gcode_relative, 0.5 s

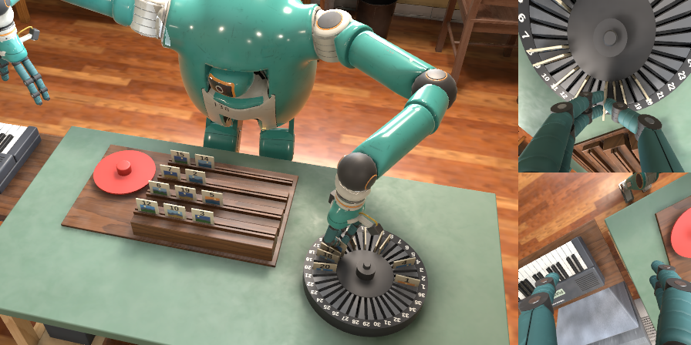R 272 -522 192, 0 0 -100, 48 88 0, 126, tips 0 -75 146, 12 74 147, -12 74 147. L 551 287 75, -11 -5 -99, 78 -62 -5, 0, tips 0 7 145, 12 -6 146, -12 -6 146. Base. Camera 1322 217 1039, -70 -9 -71, -14 99 0

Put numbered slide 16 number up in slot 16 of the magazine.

T2 G91 G1 X-2.6 Y-4.0 Z-4.7 A3.8 B-3.0 C-0.2 S0.4
T2 M100 (thumb) 0.0 6.5 6.4
T2 M100 (index) 0.0 -5.9 3.9
T2 M100 (middle) 0.0 -6.0 3.9
